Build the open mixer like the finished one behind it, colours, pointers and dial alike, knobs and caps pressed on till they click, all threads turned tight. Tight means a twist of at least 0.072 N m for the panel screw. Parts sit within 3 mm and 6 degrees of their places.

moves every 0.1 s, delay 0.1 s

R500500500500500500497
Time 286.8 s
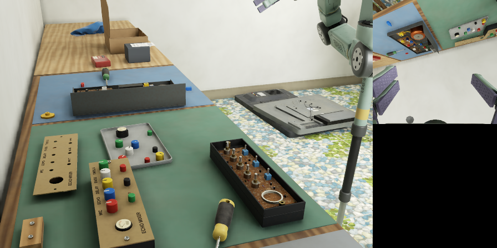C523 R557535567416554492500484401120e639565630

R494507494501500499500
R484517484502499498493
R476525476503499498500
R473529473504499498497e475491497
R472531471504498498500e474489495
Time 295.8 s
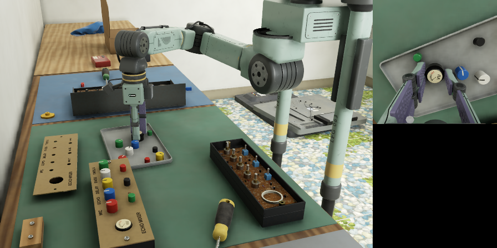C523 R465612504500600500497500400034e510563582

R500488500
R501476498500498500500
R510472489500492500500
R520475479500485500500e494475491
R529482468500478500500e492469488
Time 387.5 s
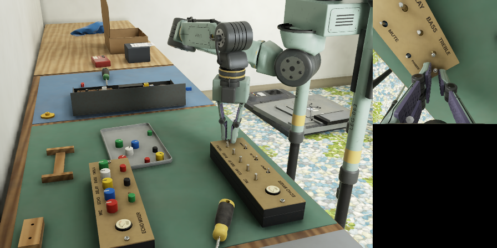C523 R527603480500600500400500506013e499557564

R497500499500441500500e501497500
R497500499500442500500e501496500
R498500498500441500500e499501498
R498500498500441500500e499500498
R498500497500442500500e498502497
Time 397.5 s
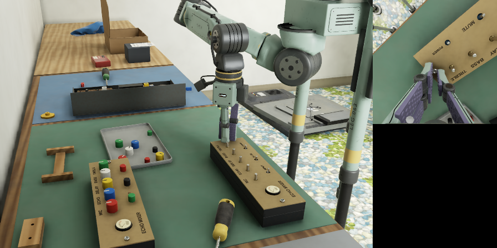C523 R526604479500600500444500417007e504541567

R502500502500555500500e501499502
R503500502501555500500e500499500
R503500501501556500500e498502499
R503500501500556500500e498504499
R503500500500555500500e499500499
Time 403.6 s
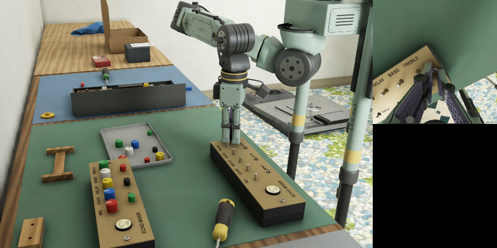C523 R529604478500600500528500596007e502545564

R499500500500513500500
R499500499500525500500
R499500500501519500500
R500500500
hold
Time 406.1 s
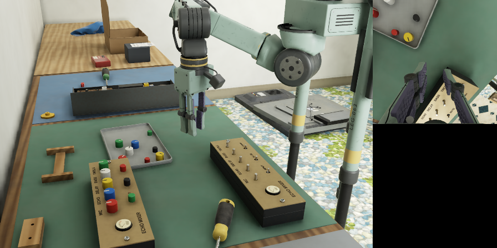C523 R499595474501600500570499572030e503540564

R445508494e492508490
R446509493500501501500e491510487
R445509493e490510484
R445509494e490510482
R449509494e491510483
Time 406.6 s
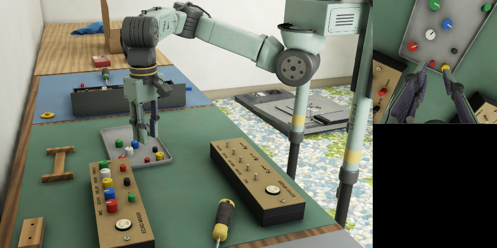C523 R470600471501600500570499571030e498545556

R464512495e493510487
R479514497e496508494
R491510499
hold
hold
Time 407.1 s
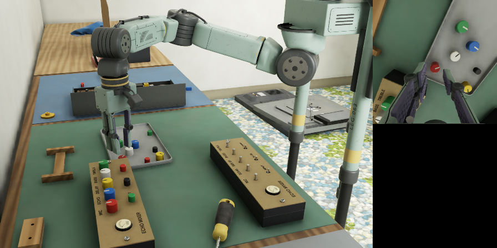C523 R459604469501600500570499571030e496549552

hold
R500509500500499500500
R501518500500498500500
R501520500
R501516500
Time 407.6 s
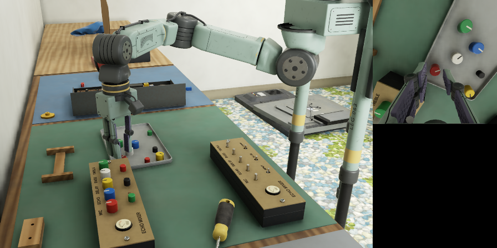C523 R460610469500600500569500572030e495552552

R500508501
R500503500
hold
R500500500500500500470
hold
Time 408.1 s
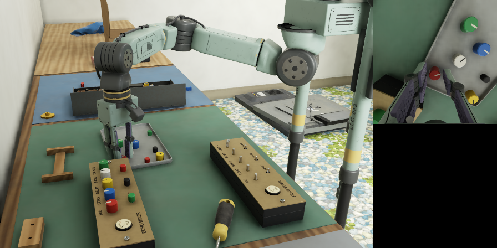C523 R460613469500600500569500572029e495553552

hold
hold
hold
hold
hold
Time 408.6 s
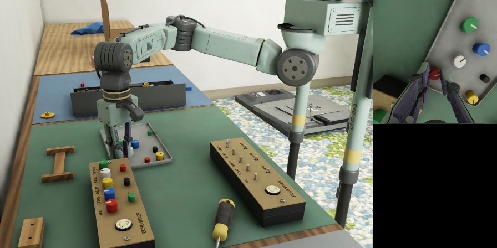C523 R460612469500600500569500572019e495553553

hold
hold
hold
R500488500
R500476500e503486499
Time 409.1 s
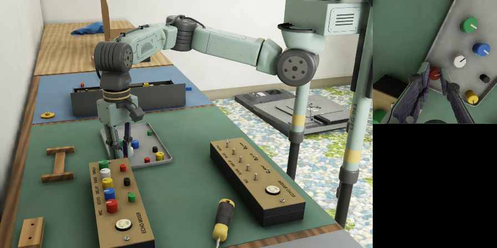C523 R460611469500600500569500572019e495553553

R500469500e504482498
R502469499500499500500e503485497
R507469496500493500500e503486497
R516471492500486500500e503486496
R529482486500475500500
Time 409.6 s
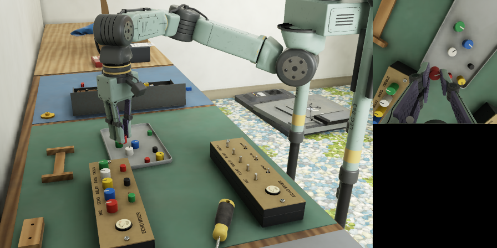C523 R463594468500600500561500579019e497544551

R541494480500466500500
R546500477500461500500
R548500477500459499500e495505487
R548500477500459499500e496501484
R548500477500460499500
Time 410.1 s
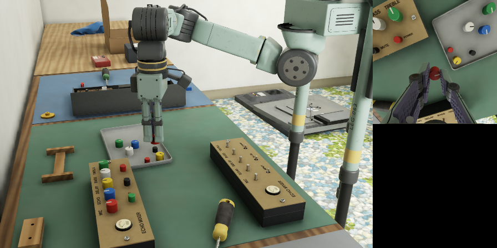C523 R487593456500600500495500600019e495545545

R548500477500460499500
R548500477500460500500
R547501477500460500500e495505472
R548500477500459499500e497502467
R548500477500460499500
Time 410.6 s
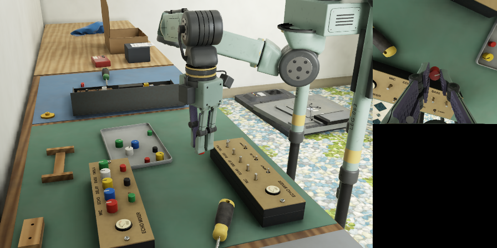C523 R513593444500600500427500569019e492548530

R546500477500461500500
R547501477500460500500
R543501479500464499500e503504462
R531506486500474499500
R516510492500486500500
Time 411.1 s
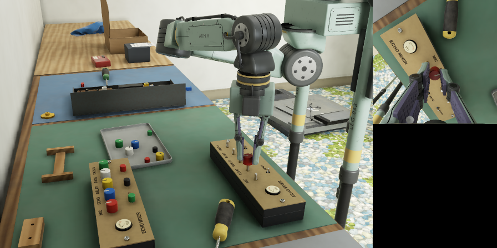C523 R536594433500600501401500510019e493550511

R506508497499495500500
hold
R500500500500500499500
R499500500
R499501500500500500500
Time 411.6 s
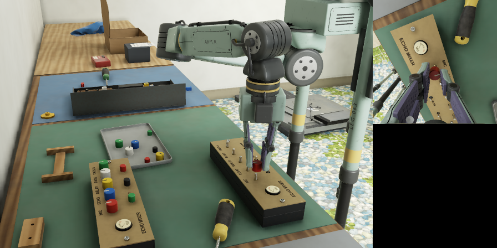C523 R537596432501600500400501505019e493552509

hold
hold
R500503500
R500507499
R500509499
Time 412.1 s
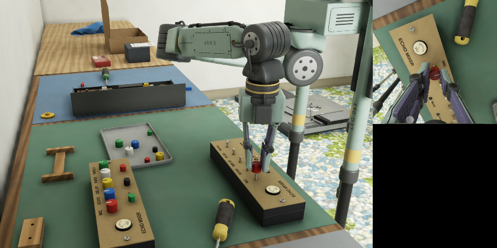C523 R537597432500600500400500506019e493553509

R500508500
R500508500
R500509500
R500509500
R500509500
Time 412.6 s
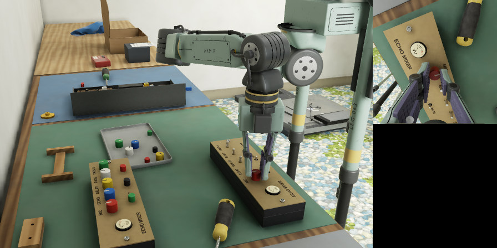C523 R537601432500600500400500506019e492555509

R500513500
R500515500
R500516500
R500514500
R500508500
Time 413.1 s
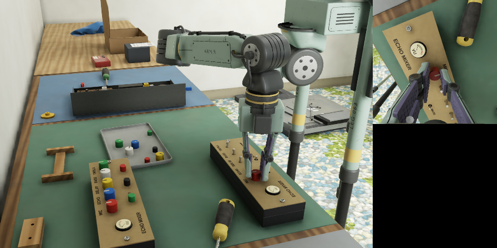C523 R537602432500600499400500506019e492555510

R500501500e501497500
R500499500e501495500
R500497500
hold
hold
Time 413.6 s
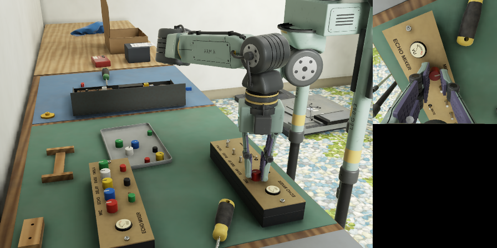C523 R537602432500600500400500505018e492554510

R500500500
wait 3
R500500500500500500510
R500500500500500500508
hold
hold
R500499500
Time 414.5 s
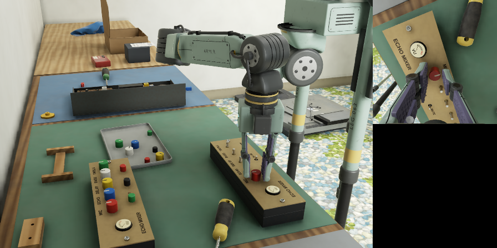C523 R537602432500600500400500505027e492555510

R499490501
R497479502
R485480511500497500500e500486518
R470489524500493500503e499484538
R461496532500490500500e497495547
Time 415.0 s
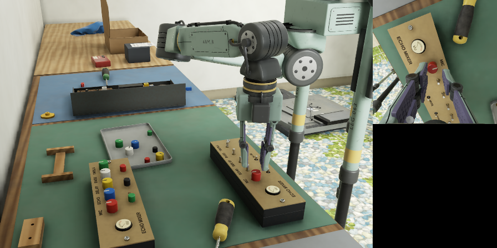C523 R533595435500600500400500502027e492549518

R459499534500489500500e498501548
R460502533500490500500e500505547
R459502534501490500500e504500544
R458503534501490500500e507496545
R458504534500490501500e508500541
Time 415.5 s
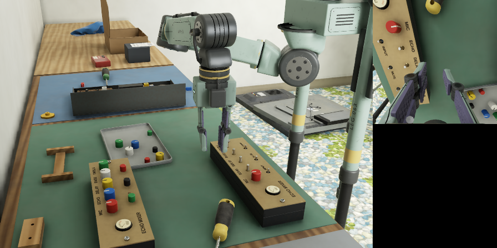C523 R511595454501600500401501483030e493550543

R459505533500490501500e507509537
R460506533501489500500e507512533
R460507533501489500500e511500532
R459507534500490501500e513495530
R459506534500490501500e511501526
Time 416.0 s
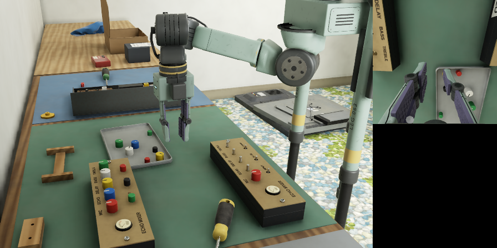C523 R489598471501600500407501464030e498552562

R459506534500490501500e509508523
R460506533500490501500e508510520
R461506532500490501500e506509514
R471510524500492500500e504509510
R483513513
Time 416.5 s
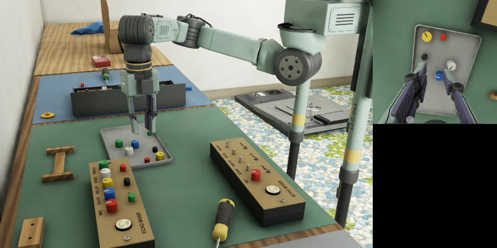C523 R468601489501600499414500448030e502557571

R493510505501498501500
hold
R500500500
hold
R500500500500501500500
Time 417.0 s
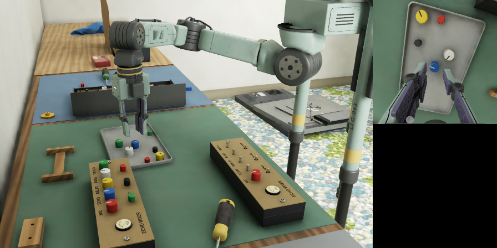C523 R465605491500600500416500446030e502558572

R500502500500508500500
R500505500500518500500
R500507500500526500500
R501508500500530500500e501498501
R501509500500530500500e502498503
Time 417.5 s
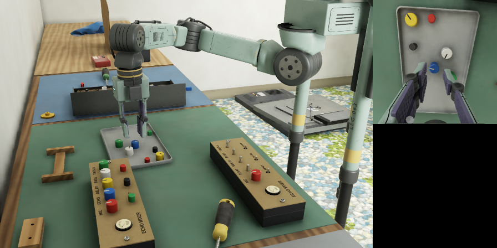C523 R465607491500600500404500473030e503558572

R500509500500526500500e501498501
R500511500500518500500e500504501
R500511499499507500470e500505501
R500508499e500504501
R500503500500500500500
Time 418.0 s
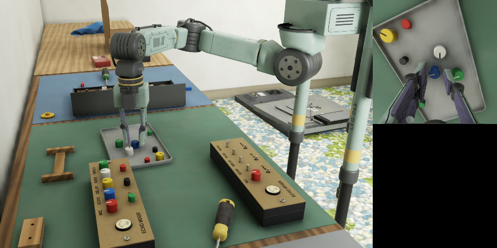C523 R465612491500600500400500505028e503560573

hold
hold
hold
hold
hold
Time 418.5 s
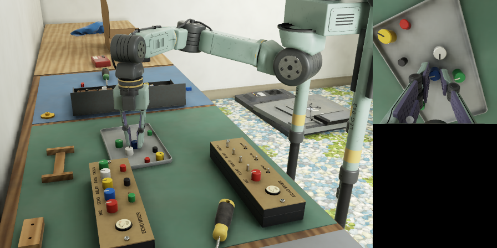C523 R465613491500600500400500505019e503560573

hold
hold
R500489500
R501478499500498500500
R508473494500489500500
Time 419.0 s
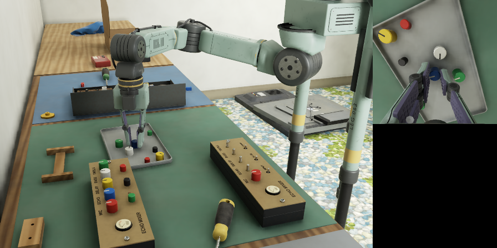C523 R465609491500600500400500505019e503558573

R517476488500478500500
R527481481500464500500e496492490
R535488475500454500500e494495487
R538492473500449500500e494491485
R538493473500449499500e494487482
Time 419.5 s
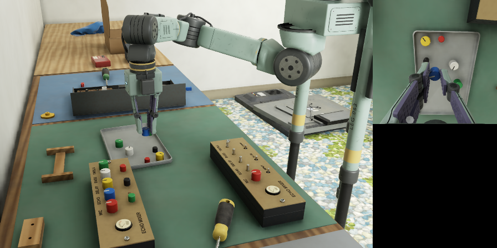C523 R478599482500600500414500448019e501554567

R538492473500448499500e492493480
R538493473500449500500e490501477
R538493472500448500500e491495474
R538493472500448499500e493488474
R538493473500449499500e492493471
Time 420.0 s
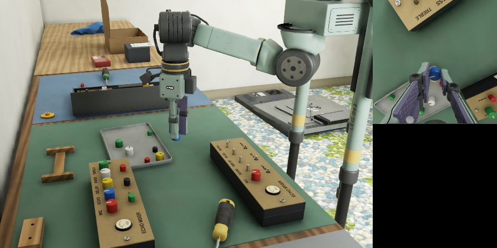C523 R498595467499600500493500400019e496549555

R538494473500449499500e490503467
R537496473500449499500e491503465
R538498473499448500500e496492466
R538498473499449500500e497493464
R537499474500450499500e495504460
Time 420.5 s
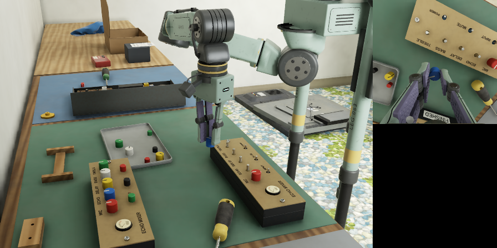C523 R519593453499600500578501437019e493547536

R534500475500453499500e496509459
R530501478500459500500e497510464
R521506485499473500500e499509475
R512511492500484500500e499508486
R504509498500494499500e499505497
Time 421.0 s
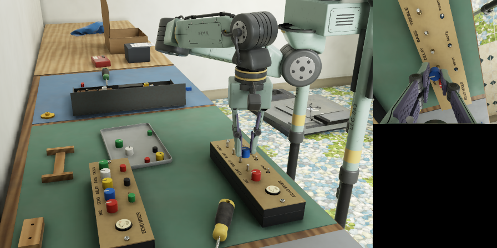C523 R534595442500600500600500502019e492551519

Re500501500
hold
hold
R499503500
R499507501
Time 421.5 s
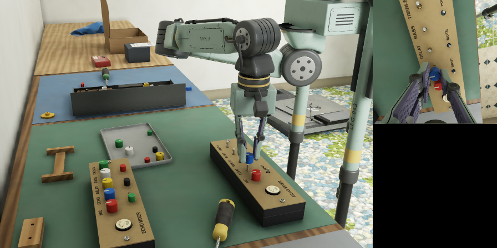C523 R534596442500600500600500505019e492552519

R500509501
R500509500
R500508500
R500509500
R500509500
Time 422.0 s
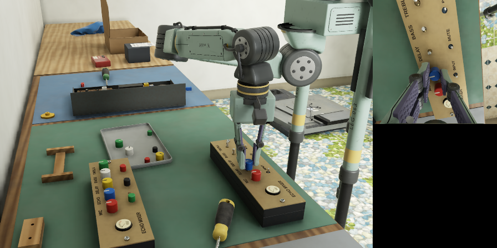C523 R534601442500600500600500505019e491555520

R500509500
R500513500
R500516500
hold
R500514501501500500500
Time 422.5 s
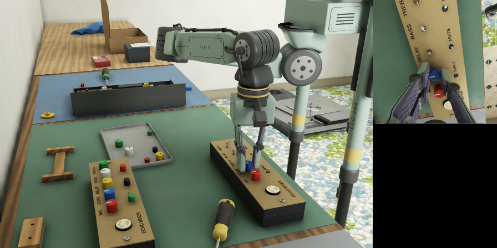C523 R534602442500600499600500505019e491556520

R500507501
R500501501
R500499501
R500498501
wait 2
R500500500500500500500
hold
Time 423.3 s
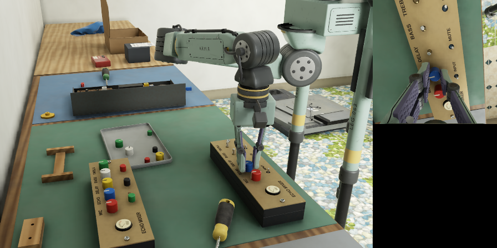C523 R534602442500600500600500505018e491556520

hold
hold
R500500500500500500510
R500500500500500500508
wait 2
R500495501
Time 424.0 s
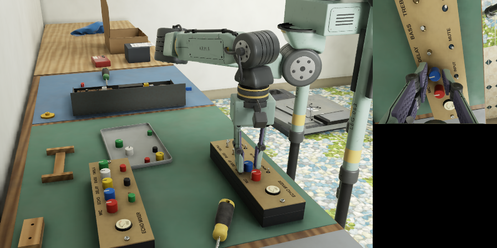C523 R534602442500600500600500506027e491556520

R499483501
R491477506500504500500
R475484515500511500500e501492524
R461494524501518500503e500497540
R454499528501521500500e503494547
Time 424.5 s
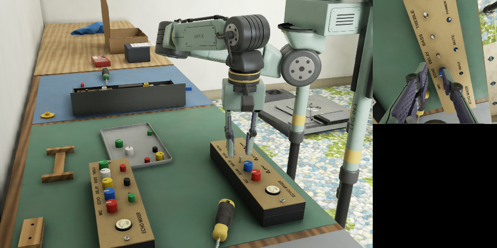C523 R525594448500600500600500491027e491553529

R454501529500521500500e508486549
R455504529500520500500e509491545
R454507529500521500500e508501540
R453509528500521500500e507507533
R455510528500520501500e508506530
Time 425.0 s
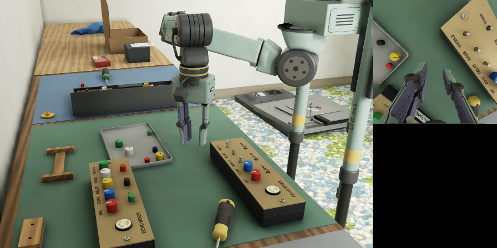C523 R500597463501600500588499453030e495551552

R456512528501520501500e508505526
R461513524501518501500
R474515515500512501500
R487513508500506501500
R496508503
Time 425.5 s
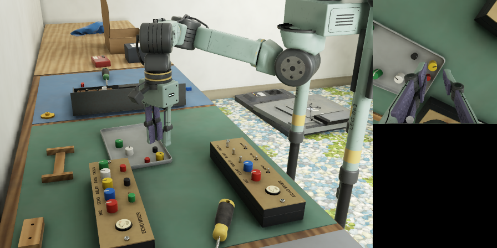C523 R483604474500600500573500432030e498555562

hold
R500500499500500500500
hold
hold
R501508500
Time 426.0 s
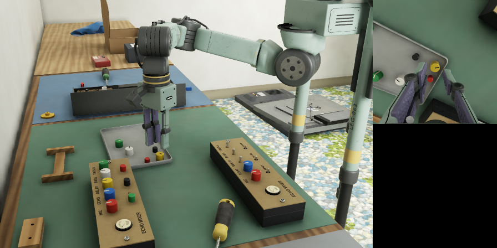C523 R483605474500600500573500431030e498556562

R501517500
R500520500e500506503
R500516500e500505502
R500508500
hold
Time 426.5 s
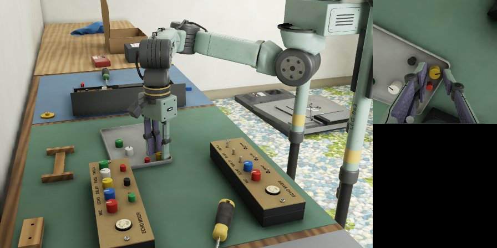C523 R483612474500600500573500431030e498559562

hold
R501500500500500500470
hold
R500500500
hold
hold
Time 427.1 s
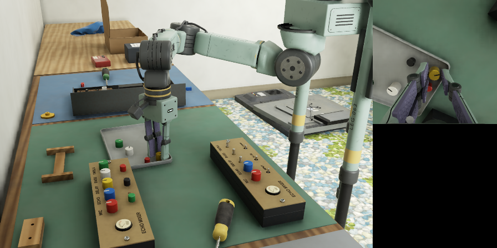C523 R483612474500600500573500431019e497559562

hold
hold
hold
hold
hold
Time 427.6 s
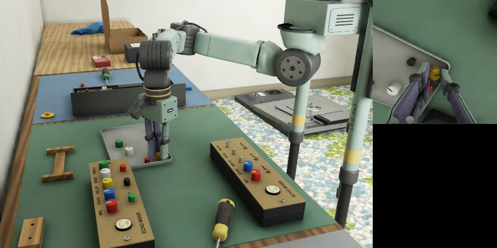C523 R483612474500600500573500431019e497559562

R500489500
R501478500500502500500
R506473497500509500500
R514474493500518500500e502478495
R523478489500531500500e502475492
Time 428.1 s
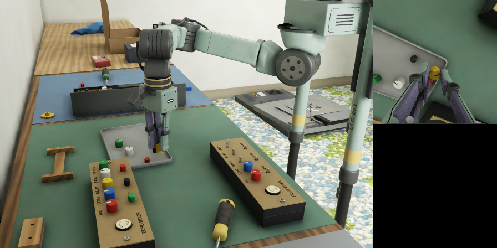C523 R485603473500600500566500425019e498553561

R531483486500542500500e502475489
R534488484500547500500e503473487
R536489483500549499500e504471486
R536490483500549499500e500483484
R534492484500548499500e498490483
